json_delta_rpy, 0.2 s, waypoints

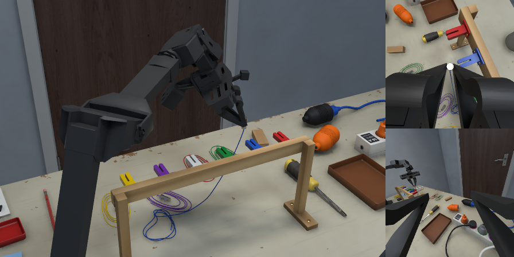R 268 -500 317, 72 69 -10, 68 -73 -10, 66. L 368 34 212, -18 -46 -87, -93 37 0, 9. Camera -404 472 739, 78 -34 -53, -39 -92 1

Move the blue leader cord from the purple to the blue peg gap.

{"right": {"position": {"x": 0.0, "y": 0.0, "z": 0.1}, "rotation": {"roll": 0.1, "pitch": 0.0, "yaw": 0.0}}, "left": {"position": {"x": -9.1, "y": -1.4, "z": -5.0}, "rotation": {"roll": 0.0, "pitch": -0.1, "yaw": 0.0}, "grip": 0.10}}
